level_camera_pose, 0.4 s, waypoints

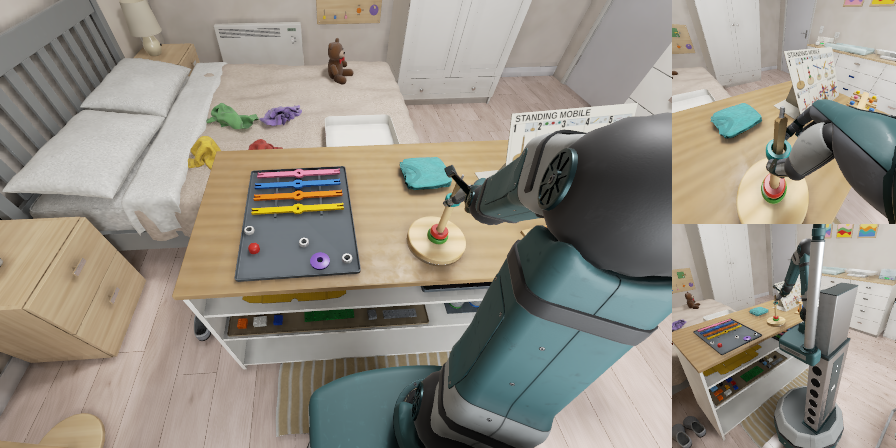R 303 545 542, -30 82 49, 84 -1 54, 21, tips 14 22 124, 15 71 125, 6 45 63. Base. Head -5 50. Camera 1520, 0 77 64, 100 0 0
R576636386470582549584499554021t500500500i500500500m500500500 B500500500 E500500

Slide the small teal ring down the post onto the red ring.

R576650386470582549584499554005t500509498i501492499
